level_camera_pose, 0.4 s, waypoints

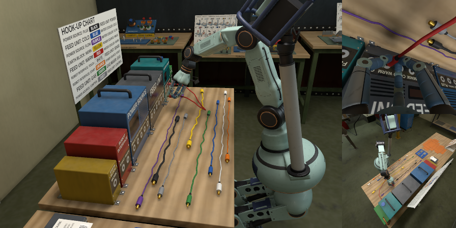R -12 620 1432, -43 90 -3, -24 -15 -96, 7, tips 0 -25 146, 5 2 147, -5 1 147. Base. Camera 719, -2 46 89, 100 5 0
R497655608457590497476485404007t500500500i500500500m500500500 B500500500

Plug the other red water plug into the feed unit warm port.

R494661609458590495481485403022t500519491i473485477m527486477
